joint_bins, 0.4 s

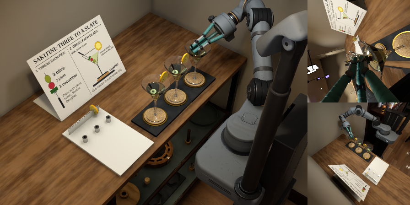R joints 83 -31 54 67 9 124 63, 469 -275 218, 33 84 -42, 37 -53 -76, 9. Torso joints 813. Camera -268 945 1369, 42 -54 -73, -78 -62 1

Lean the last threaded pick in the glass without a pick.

128 128 129 128 129 127 128 18 128
